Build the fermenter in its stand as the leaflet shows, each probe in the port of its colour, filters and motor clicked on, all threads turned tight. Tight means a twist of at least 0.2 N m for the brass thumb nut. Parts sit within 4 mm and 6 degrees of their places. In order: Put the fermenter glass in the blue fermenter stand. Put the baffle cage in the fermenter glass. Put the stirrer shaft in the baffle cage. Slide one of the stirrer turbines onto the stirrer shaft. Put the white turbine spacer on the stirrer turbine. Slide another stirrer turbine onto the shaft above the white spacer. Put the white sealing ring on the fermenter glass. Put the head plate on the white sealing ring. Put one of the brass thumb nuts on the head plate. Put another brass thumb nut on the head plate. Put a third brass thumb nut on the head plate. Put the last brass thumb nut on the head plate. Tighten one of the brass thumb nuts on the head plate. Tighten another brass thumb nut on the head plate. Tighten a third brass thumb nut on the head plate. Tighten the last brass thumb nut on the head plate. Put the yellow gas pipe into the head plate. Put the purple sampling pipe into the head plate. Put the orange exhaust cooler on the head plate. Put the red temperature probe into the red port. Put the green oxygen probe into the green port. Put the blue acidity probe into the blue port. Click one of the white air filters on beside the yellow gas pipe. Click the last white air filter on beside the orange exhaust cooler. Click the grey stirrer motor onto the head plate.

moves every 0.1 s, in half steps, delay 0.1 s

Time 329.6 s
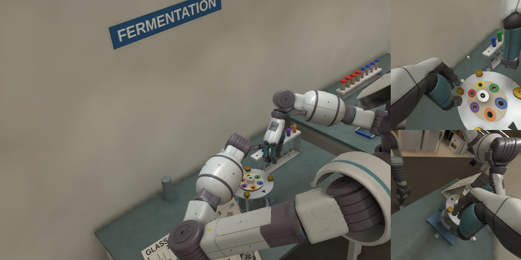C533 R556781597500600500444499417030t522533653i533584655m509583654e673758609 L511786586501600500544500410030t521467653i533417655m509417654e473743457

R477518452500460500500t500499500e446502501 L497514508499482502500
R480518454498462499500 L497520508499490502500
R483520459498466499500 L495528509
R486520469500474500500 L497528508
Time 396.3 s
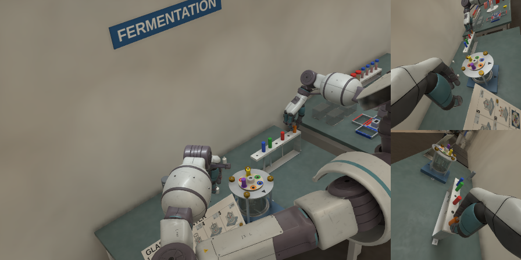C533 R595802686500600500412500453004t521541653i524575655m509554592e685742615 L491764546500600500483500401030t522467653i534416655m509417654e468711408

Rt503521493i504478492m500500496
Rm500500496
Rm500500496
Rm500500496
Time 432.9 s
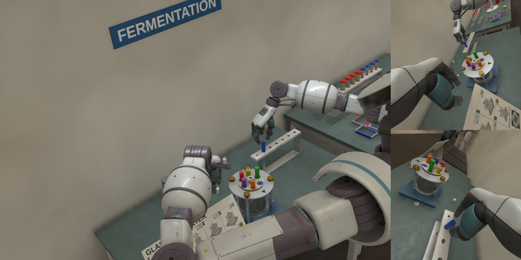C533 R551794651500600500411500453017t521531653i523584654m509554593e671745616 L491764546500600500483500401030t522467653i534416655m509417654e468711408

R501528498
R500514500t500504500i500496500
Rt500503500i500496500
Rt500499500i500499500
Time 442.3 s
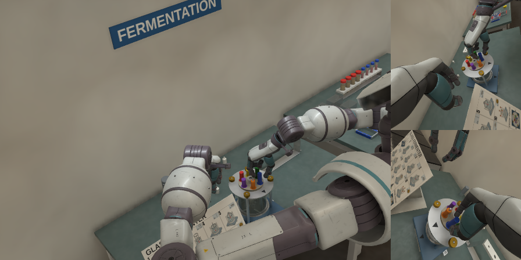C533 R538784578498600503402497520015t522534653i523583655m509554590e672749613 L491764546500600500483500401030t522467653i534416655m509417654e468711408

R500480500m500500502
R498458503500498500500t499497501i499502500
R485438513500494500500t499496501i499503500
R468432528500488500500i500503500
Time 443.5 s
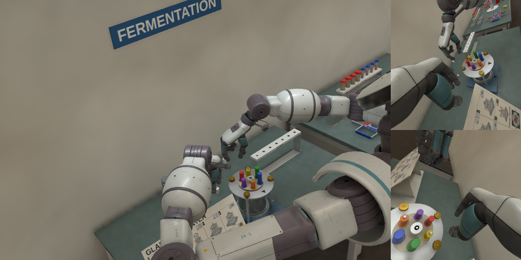C533 R510778604497600506403499476020t521530654i523586655m509554592e646739616 L491763546500600500483500401030t522467653i534416655m509417654e468711408

R440582555504464501500
R443586552506464502500
R449590547506464502500
R455594541506464502500
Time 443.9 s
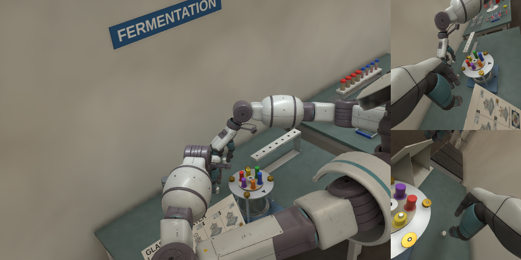C533 R497794615495600508412499452020t521530654i523586655m509554593e631744610 L491764546500600500483500401030t522467653i534416655m509417654e468711408

R462598533505474504500e429522461
R470602525503484502500e441524462
R483594515e459526468
R492582507
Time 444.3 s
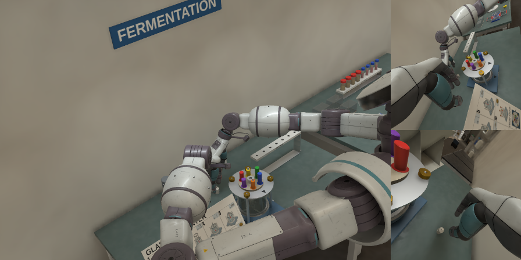C533 R490814622492599508421499438020t521530654i523586655m509554593e617749602 L491764546500600500483500401030t522467653i534416655m509417654e468711408

R496556505
R500536503
R501520498
hold
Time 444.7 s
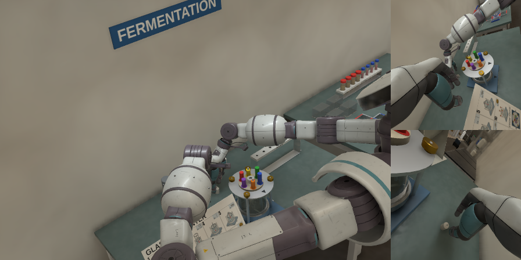C533 R489825623492599509421499438020t521530654i523586655m509554593e615752599 L491763546500600500483500401030t522467653i534416655m509417654e468711408

hold
hold
R502520501501500498500
R502538501
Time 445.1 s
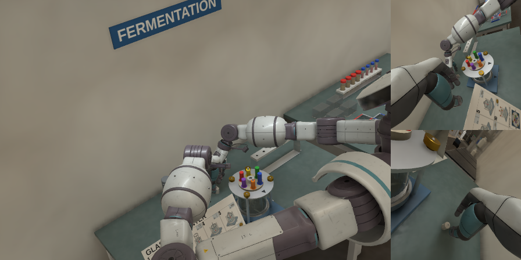C533 R489827623492599509421500438020t521530654i523586655m509554593e615752599 L491763546500600500483500401030t522467653i534416655m509417654e468711408

R502552501501502498500
R500550503t500504500i500498500
R500544500t500507500i500495500
R500536500t500507499
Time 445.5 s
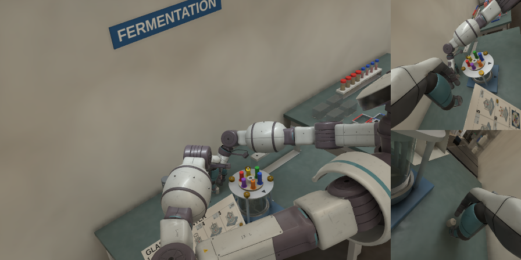C533 R490837623493599509421500439016t521533654i523585655m509554592e612756595 L491764546500600500483500401030t522467653i534416655m509417654e468711408

R500518500t500505499i500495500
R500506500t500501500i500499500
Rt500508498i501492498m500500499
Rt500499500i500498500m500500501
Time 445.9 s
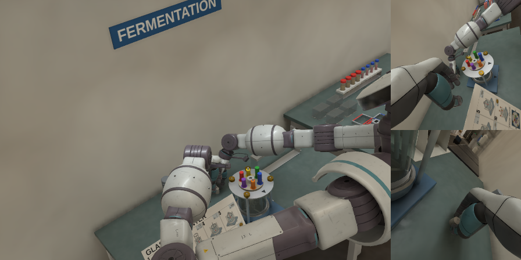C533 R490839623493599510421500439008t521539653i523579654m509554592e611757594 L491763546500600500483500401030t522467653i534416655m509417654e468711408

Rt500502500i500497500m500500501
Rt501509498i501491498m500500499
Rt503523492i504479492m500499496
Rt504532487i506470487
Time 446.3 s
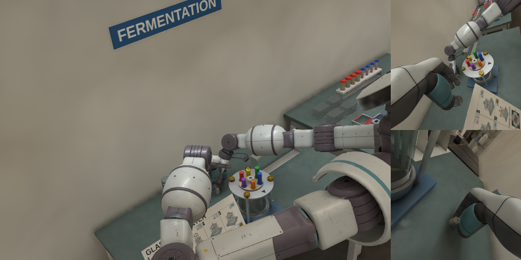C533 R490839623493599510421501439004t522541652i524577654m509554591e611757594 L491764546500600500483500401030t522467653i534416655m509417654e468711408

Rm500500496
Rt504531488i505469487m500500496
Rt504530488m500500496
Rm500500496
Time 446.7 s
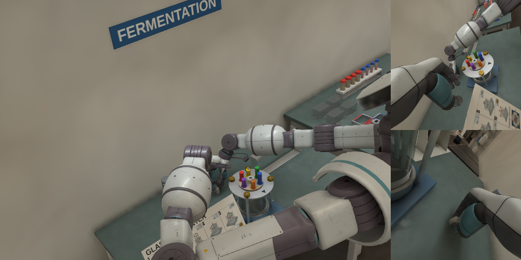C533 R490839623493599510421501439003t521542652i524576654m509554586e611757594 L491764546500600500483500401030t522467653i534416655m509417654e468711408

R500496500
R500478500m500500496
R500456500e517482521
R500426500m500501497e526470532
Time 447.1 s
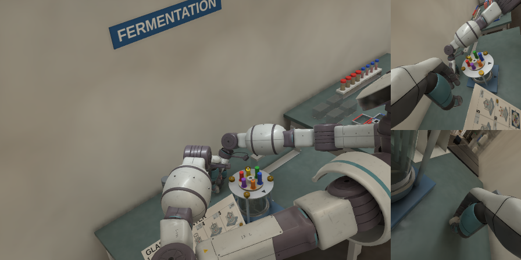C533 R489835623493599510421501439003t521542652i524577654m509554581e613755596 L491764546500600500483500401030t522467653i534416655m509417654e468711408

R504404498e532464537
R509392492e538464539
R516388489500496500500m500501498e541464539
R523394483500486500500e534464534
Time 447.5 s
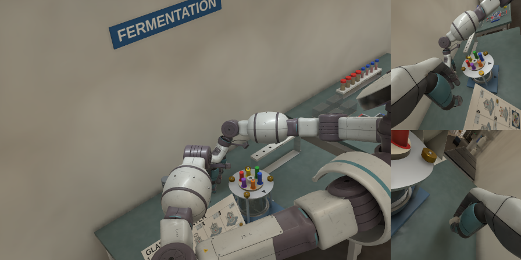C533 R491814621493599511421501438004t521542652i524577654m509555579e620748604 L491763546500600500483500401030t522467653i534416655m509417654e468711408

R530396478497472500500e524462528
R535400471497464500500e519462525
R541404466498460499500e517464523
R546410463498460499500e519468522
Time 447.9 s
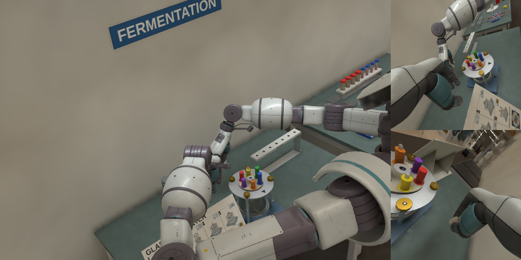C533 R498794616490599509437501423004t521542652i524577654m509556578e626741610 L491764546500600500483500401030t522467653i534416655m509417654e468711408

R551410461497460498500e518468519
R558422454497460498500e524474518
R566434447498458499500e529482518
R574458441498460499500e537494514
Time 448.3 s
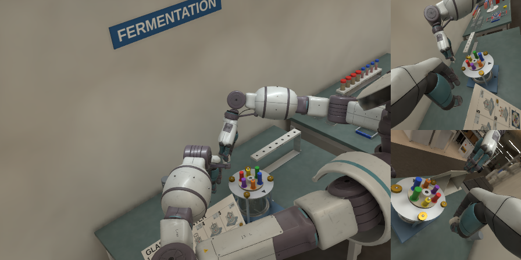C533 R510777606488599506461501408004t521542652i524577654m509556578e632735614 L491764546500600500483500401030t522467653i534416655m509417654e468711408

R578478439497460498500e543502510
R572496442497466498500
R561504451497470498500
R539512469497480498500
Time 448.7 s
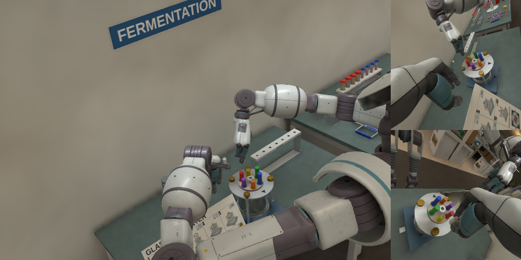C533 R525775595487599503484501401004t521542652i524577654m509556578e641737616 L492764546500600500483500401030t522467653i534416655m509417654e468711408

R519518482
R508518493
hold
hold
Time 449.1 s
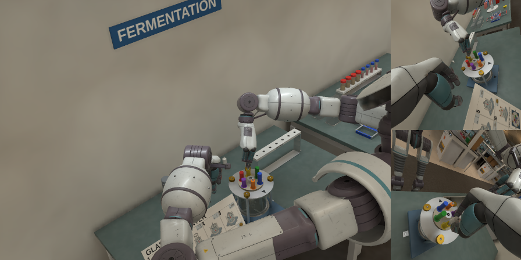C533 R527777592487599501488500401004t521542652i524577654m509556578e642738616 L491764546500600500483500401030t522467653i534416655m509417654e468711408

hold
hold
R497504500497500498500
R497508500494500498500
R497510500494500498500
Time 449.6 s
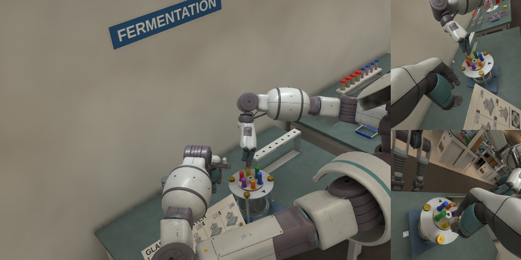C533 R527778592489599500488499401004t521542652i524577654m509556578e641739615 L491763546500600500483500401030t522467653i534416655m509417654e468711408

R498510499
R498510499
R500512500
R500510500
